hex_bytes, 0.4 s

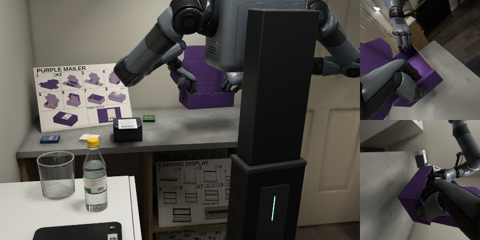R 242 435 1669, -19 79 58, -95 0 -31, 4, tips 18 38 122, 25 58 123, 6 60 122, -13 57 121. L 39 446 1627, -6 100 -1, -97 -6 -24, 4, tips 17 -33 123, 24 -53 124, 6 -53 124, -13 -51 121. Base. Camera 1457, 1 33 95, 100 -2 0

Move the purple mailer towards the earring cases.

8018007FA800800800FFF8008008008008008008008008008008298078058037FE800800800FFF8008008008008008008008008008008008007FD800807
